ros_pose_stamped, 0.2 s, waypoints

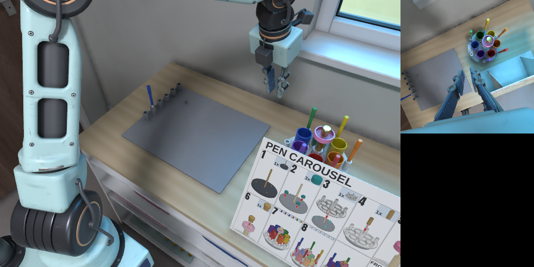R 574 -144 342, 26 -5 -96, -16 -99 1, 19. Base. Camera -7 -331 822, 53 40 -74, 57 -82 -4
pose: {position: {x: 0.5738, y: -0.1438, z: 0.3421}, orientation: {x: 0.988, y: -0.079, z: 0.134, w: 0.017}}
gripper: {position: 0.0194}
base: {forward: 0.0000, left: 0.0000, turn_left: 0.000}

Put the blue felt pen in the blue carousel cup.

pose: {position: {x: 0.5731, y: -0.0918, z: 0.3282}, orientation: {x: 0.990, y: -0.049, z: 0.130, w: 0.010}}
